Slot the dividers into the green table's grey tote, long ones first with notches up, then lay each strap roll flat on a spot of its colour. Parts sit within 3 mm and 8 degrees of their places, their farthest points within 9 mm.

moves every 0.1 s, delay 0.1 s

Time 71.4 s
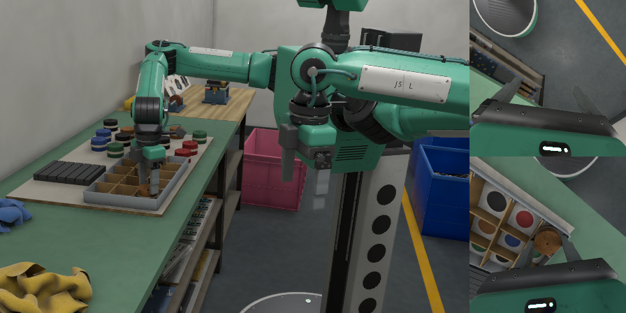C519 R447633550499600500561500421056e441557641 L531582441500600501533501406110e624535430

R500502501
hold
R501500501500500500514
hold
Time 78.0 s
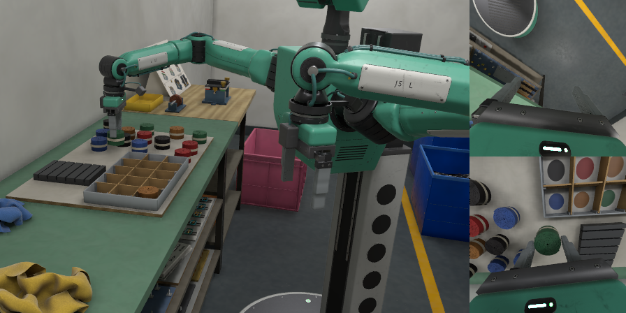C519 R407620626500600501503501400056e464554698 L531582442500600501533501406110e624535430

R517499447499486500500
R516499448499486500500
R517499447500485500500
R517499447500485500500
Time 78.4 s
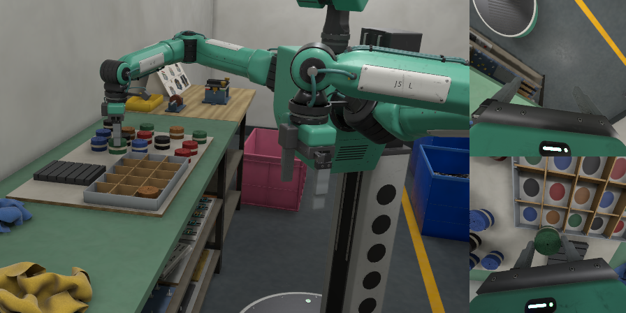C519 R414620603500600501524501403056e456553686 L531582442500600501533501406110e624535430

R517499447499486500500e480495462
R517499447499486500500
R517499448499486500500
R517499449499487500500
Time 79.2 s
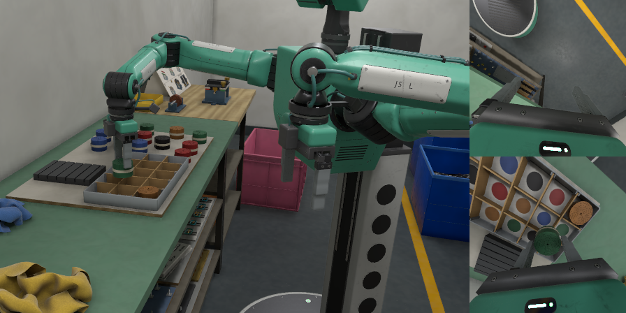C519 R428620559500600501559500419056e443552651 L531582441500600501533501406110e624535430

R508504478
R505506489
R502504497
hold
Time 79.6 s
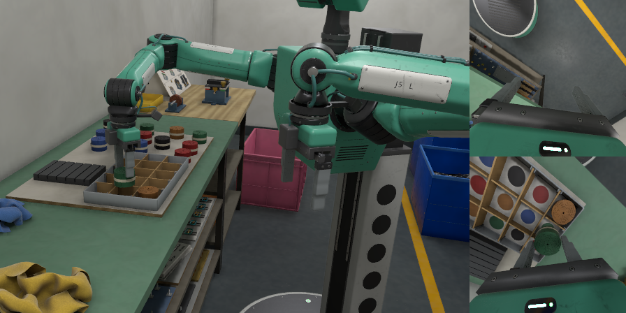C519 R430623553500600500560500420056e442552644 L531582441500600501533501406110e624535430

hold
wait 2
R500499502
R500499503
hold
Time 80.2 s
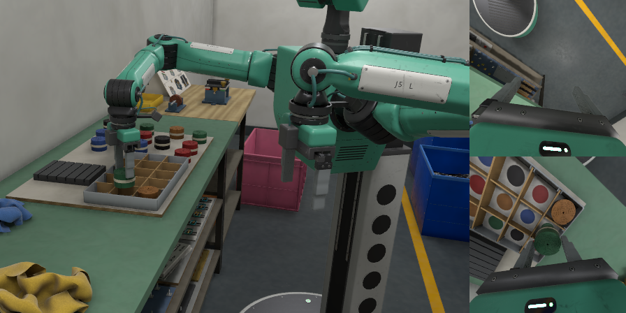C519 R430623553500600500560500420056e442552645 L532582441500600501533501406110e624535430

hold
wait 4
R501503501
R501507500500499501500
R500513500
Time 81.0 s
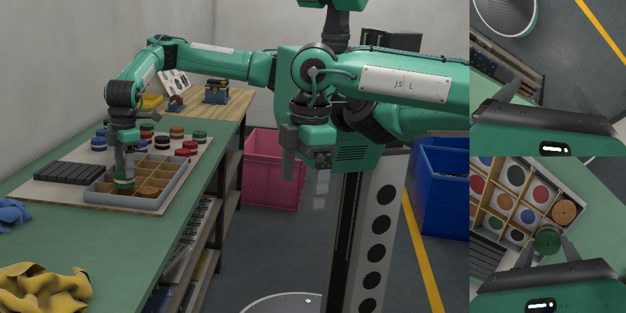C519 R430624553500600500561500420056e442553644 L532582441500600501533501406110e624535430

R500517500
R500518501500500500500
R501516502
R501511501
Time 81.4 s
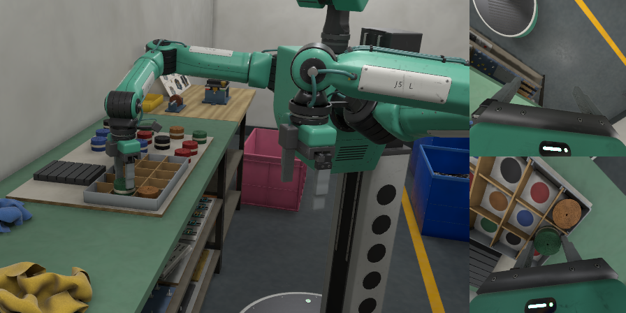C519 R430632553499600500561501421056e441557643 L531582441500600501533501406110e624535430

R501508501
R501505501
hold
R500500501
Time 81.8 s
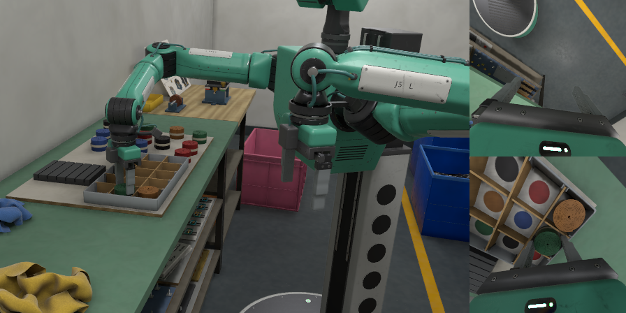C519 R430635553499600500561501421056e441559643 L531582441500600501533501406110e624535430

R500500501500500500514
hold
hold
R501499501
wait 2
R501491501
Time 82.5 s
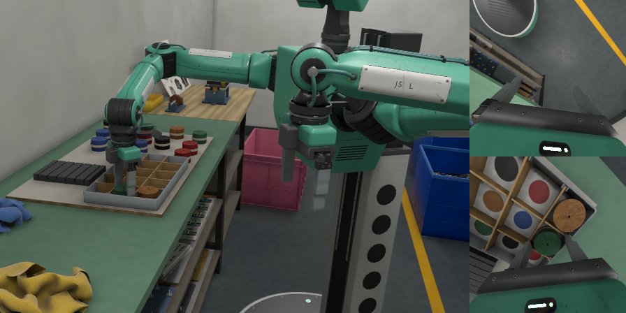C519 R430635553499600500561501421070e441559643 L532582441500600501533501406110e624535430

R500483505
R499479520500502500500
R498481537500504500500
R496487551500507500500e510490546
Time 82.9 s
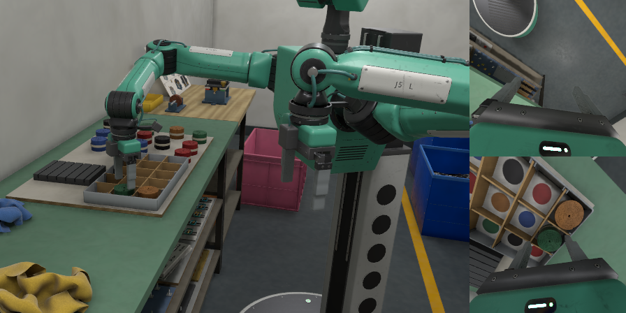C519 R430628558499600501559501420070e443555651 L531582441500600501533501406110e624535430

R496495557500510500500
R496498557500511500500
R496499557500512500500
R495500557500512499500
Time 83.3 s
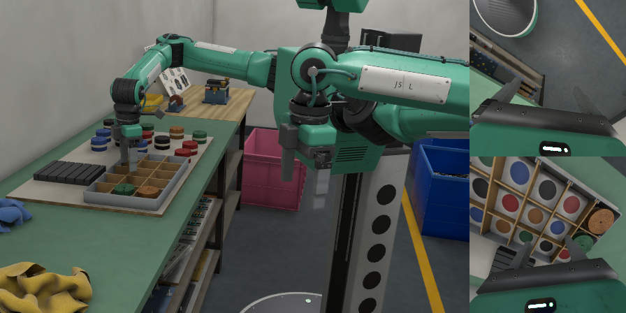C519 R427626581499600500547501412070e449554673 L531582442500600501533501406110e624536430

R495500558500512499500e523501545
R496500558501512500500e526499545
R496499557501512500500
R496500557500512500500
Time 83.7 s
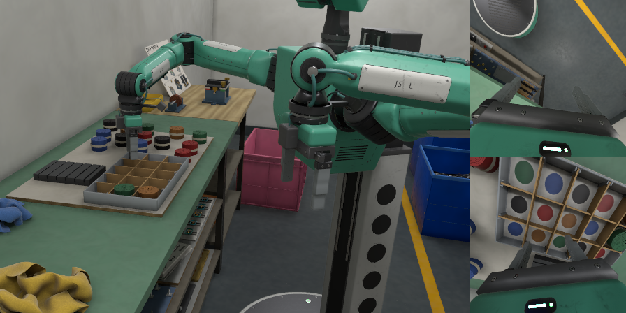C519 R425626605499600500531501405070e460555693 L531582442500600501533501406110e624535430

R495499557500512500500
R496499558500512500500
R496500557501512500500
R496500557501512500500e531502527
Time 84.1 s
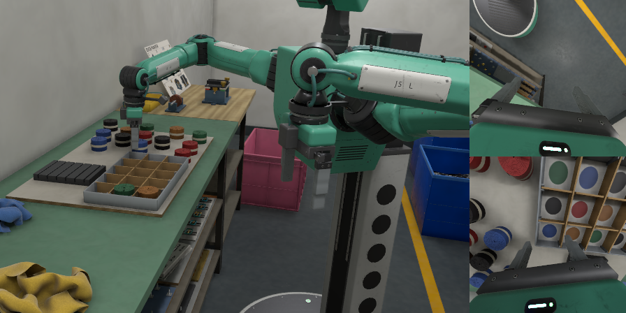C519 R422626630500600500513500401070e474558709 L531582442500600501533501406110e624535430

R496500555500511500500
R496500549500508500500
R497502541
R498504527501502500500
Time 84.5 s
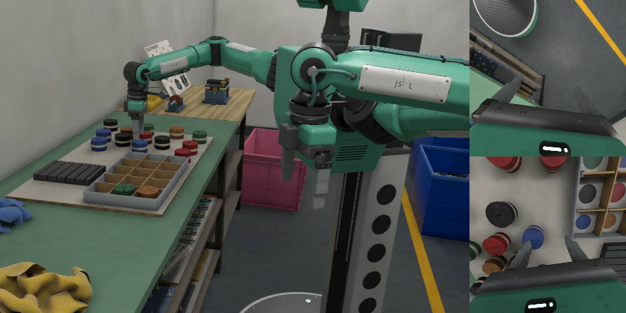C519 R420627652500600500499500400070e486560718 L532582442500600501533501406110e624535430

R500505515
R501503506
hold
hold
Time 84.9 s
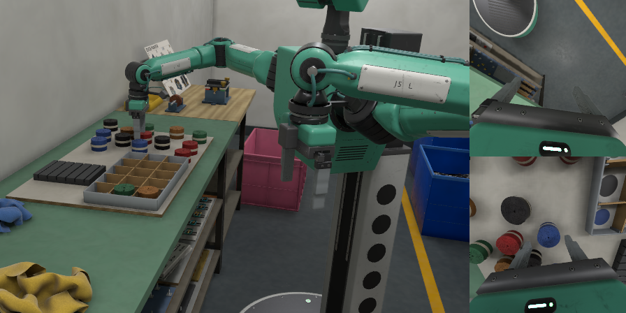C519 R419628658500600501498501400070e488560719 L531582442500600501533501406110e624535430

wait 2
R500499499
hold
R501499499
hold
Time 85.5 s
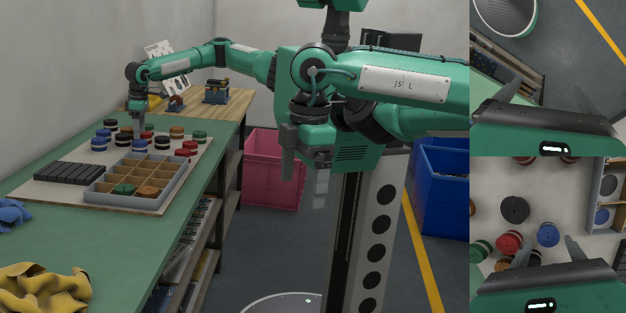C519 R419628657500600501498501400070e487560719 L531582442500600501533501406110e624535430

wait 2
R501504500
R501508500
R501511500
R500512500499499500500
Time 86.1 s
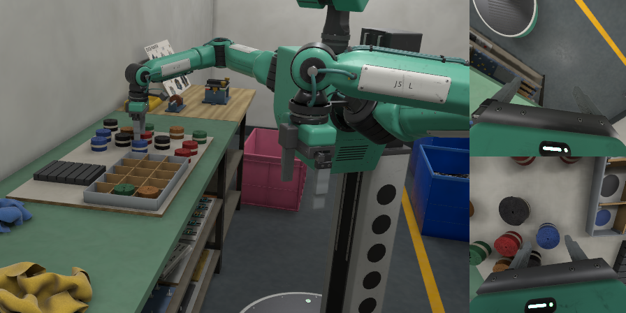C519 R420631657500600501498501400070e487561719 L531582442500600501533501406110e624535430

R501511500
R501508500
R501504500
hold
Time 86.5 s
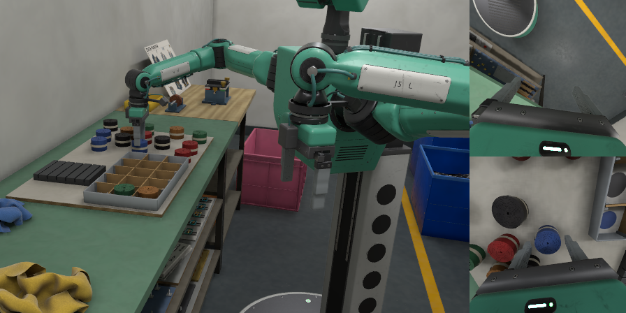C519 R419635657500600500499500400070e487562719 L531582442500600501533501406110e624535430

hold
R501499501500500501460
R501499501500500501460
R501499500500500500460
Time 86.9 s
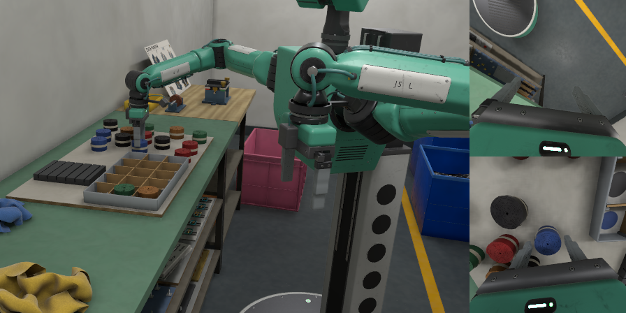C519 R420635657500600500499500400057e487562719 L531582442500600501533501406110e624535430

R500499500500500500490
R500499500500500500490
R501499500500500500490
hold
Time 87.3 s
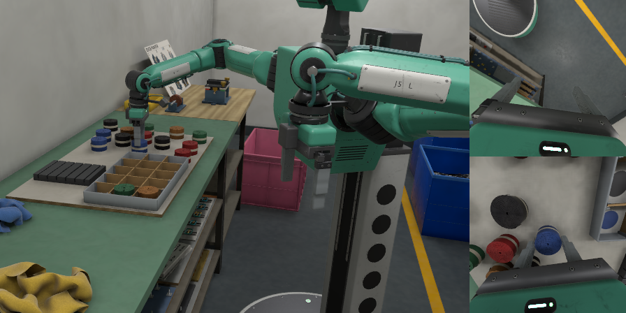C519 R419635657500600500499500400056e487562719 L531582442500600501533501406110e624535430

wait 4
R501493500
R501484500
R501471496
R502463490
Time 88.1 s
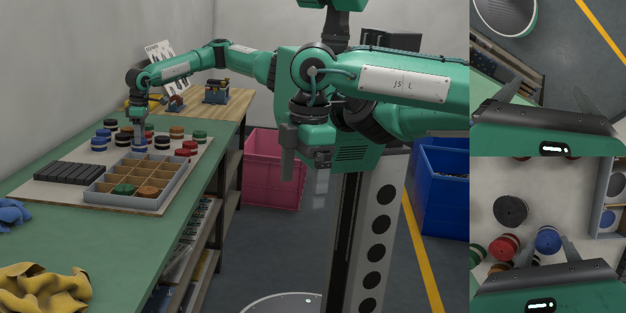C519 R420631657500600500499500400056e487561719 L531582442500600501533501406110e624535430

R504468474500497500500e488491492
R506479459500493500500e478490485
R507490450500489500500e471489478
R508496448500488500500
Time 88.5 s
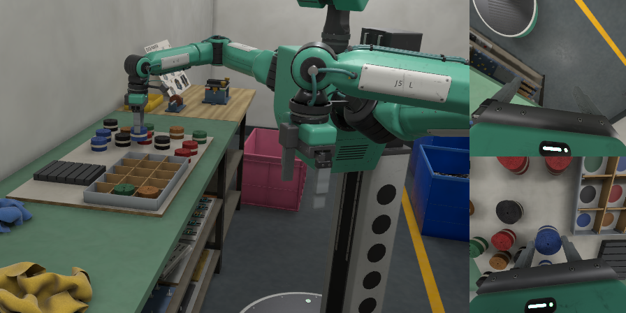C519 R421620644500600501506501400056e480557714 L532582442500600501533501406110e624535430

R508498448500487500500
R508499447500487500500
R508500449499487500500
R508499449499487500500e471492467
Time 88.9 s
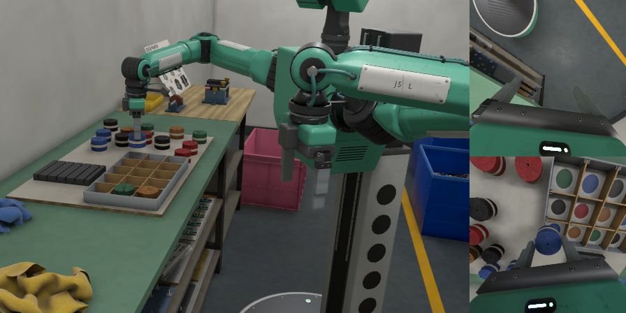C519 R425620622500600501525501403056e467555701 L531582442500600501533501406110e624536430

R508498448500487500500
R508498448500487500500
R508500449499487500500
R507499450499487500500
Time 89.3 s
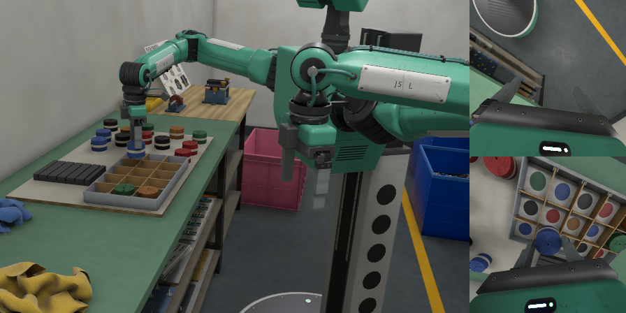C519 R428620599500600501543501410056e455552685 L531582441500600501533501406110e624535430

R507499449500488500500e477496455
R507499450500489500500e479496453
R507501458500492501500e485498462
R506504468499495501500e489502468
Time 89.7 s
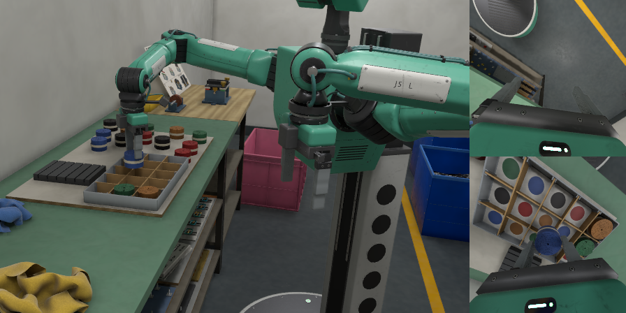C519 R431620578500600501558501418056e447551666 L531582441500600501533501406110e624535430

R504506480499498500500e493503479
R501505490
R501504497
hold
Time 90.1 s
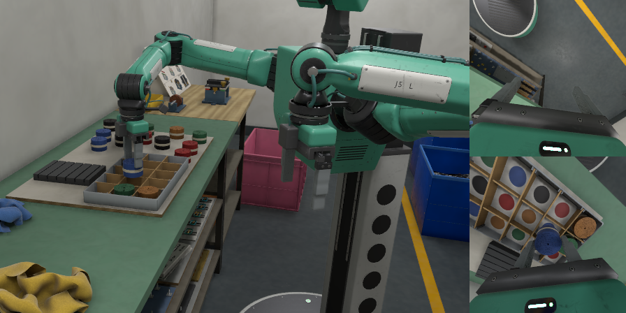C519 R432623569500600501560501420056e445552660 L531582441500600501533501406110e624535430

hold
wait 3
R500499503
hold
hold
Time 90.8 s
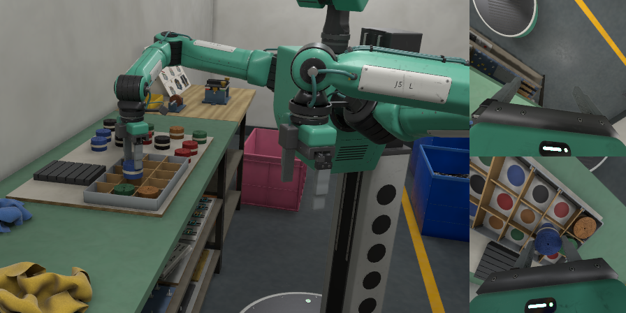C519 R432623570500600501560501420056e445552661 L531582441500600501533501406110e624535430

hold
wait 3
R501503501
R501507501
R501513501
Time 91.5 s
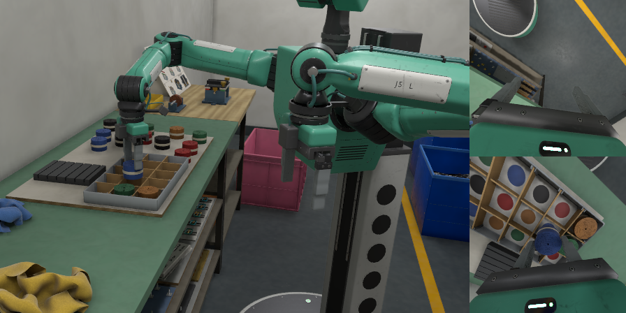C519 R432624570500600501560501420056e445553661 L532582441500600501533501406110e624535430

R501517501
R501518501
R501516501
R501512501
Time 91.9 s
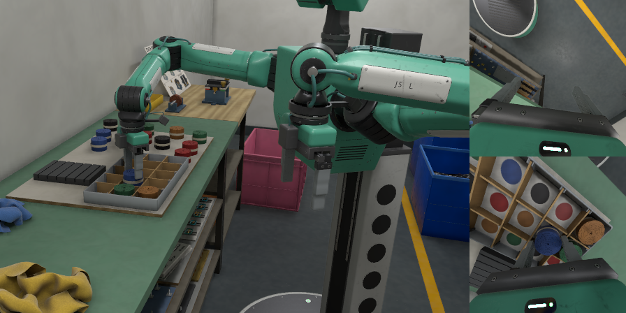C519 R433632570500600501560501420056e444556660 L531582441500600501533501406110e624535430

R501508501
R500504501
R500502501
R501500501500499500500
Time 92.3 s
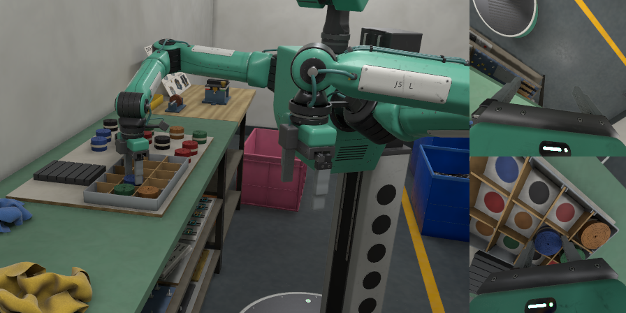C519 R432634570500600500560500420056e444558660 L531582441500600501533501406110e624535430

R501500501500499500514
hold
hold
hold
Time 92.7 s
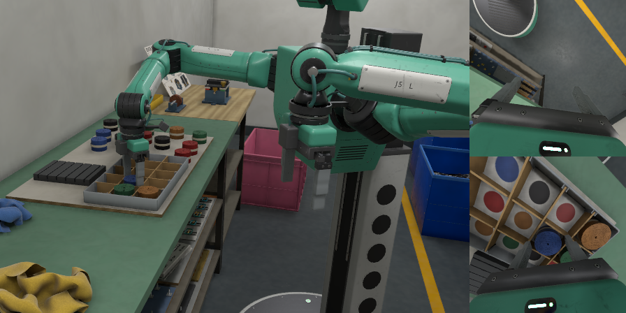C519 R433635570500600501561501421070e444558660 L532582441500600501533501406110e624535430

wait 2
R501492501
R502485504
R506481516500502500500
R511480530500504500500
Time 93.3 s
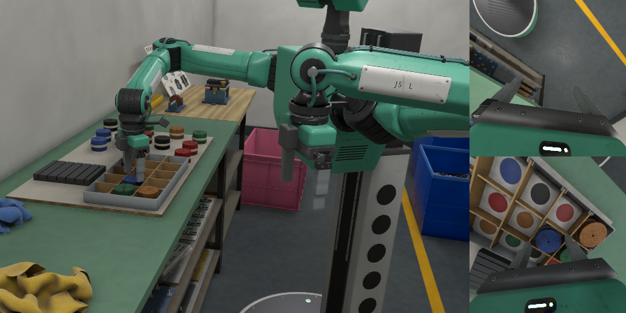C519 R433630572500600501560501420070e445556663 L531582441500600501533501406110e624535430

R515486542499508500500
R518493548499511500500e520495545
R519498550500513500500
R519499550501514500500
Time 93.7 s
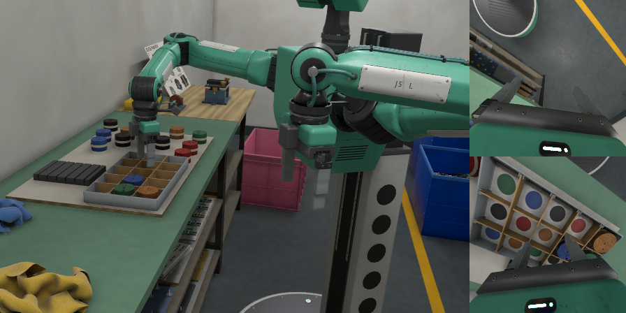C519 R440626591499600500548500412070e453553682 L532582442500600501533501406110e624535430

R519500551501515500500
R519500551500515500500
R519500551500514499500
R519500551500514499500
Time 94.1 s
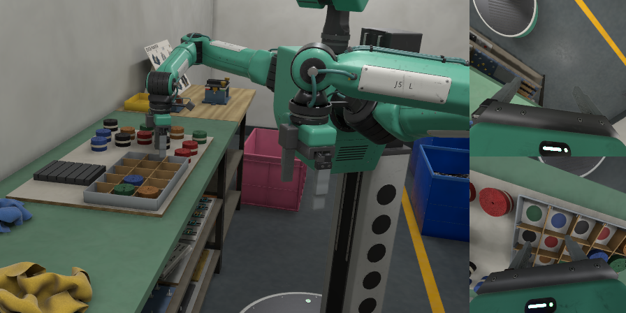C519 R448626612499600500528500404070e468556703 L531582442500600501533501406110e624535430

R519500550501514500500
R519500550501514500500
R519499551500514500500
R519499550500514500500
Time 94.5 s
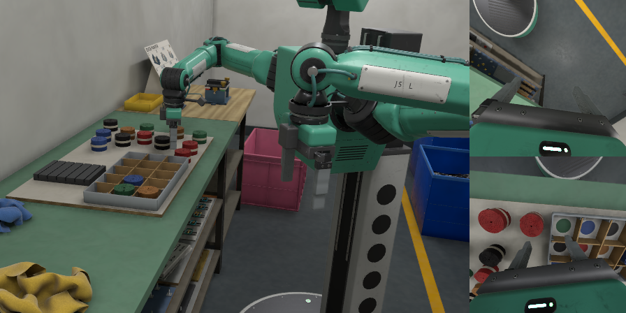C519 R455626634499600500507500400070e489561720 L531582442500600501533501406110e624535430

R519500549500514500500
R518501548501512500500
R515501542501509500500
R512502534500505500500e543511510
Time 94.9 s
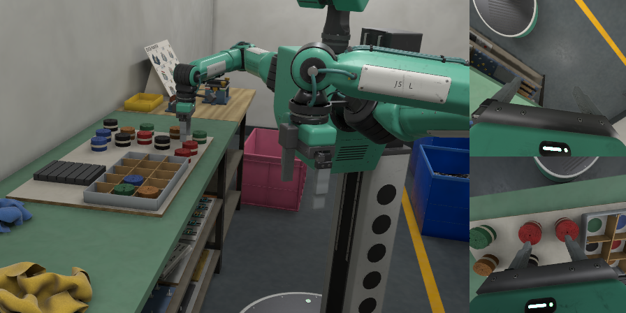C519 R462626654499600500489500401070e514565731 L532582442500600501533501406110e624535430

R509504522
R505505511
R502504505
hold
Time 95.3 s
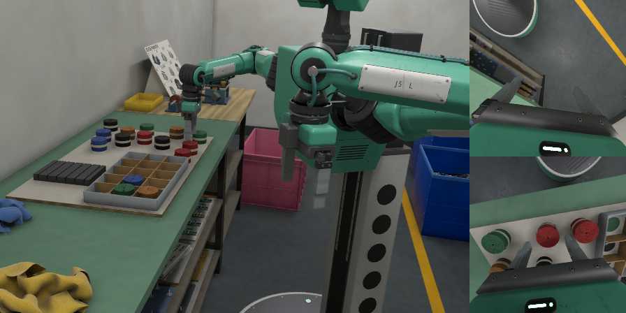C519 R464628660499600500488500401070e523568733 L531582442500600501533501406110e624535430

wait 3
R501499500
R501499499
hold
hold
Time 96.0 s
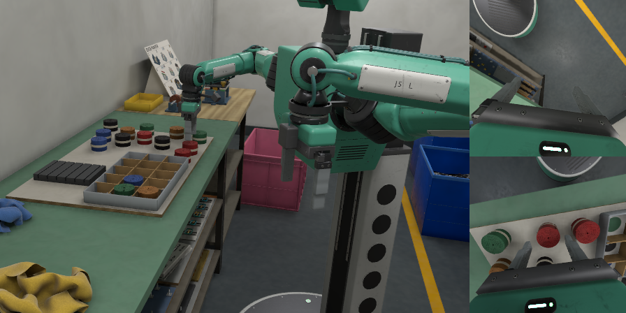C519 R464628660499600500488500401070e522568733 L531582442500600501533501406110e624535430

hold
R501504500500500499500
R501508499
R500511499
R501512500
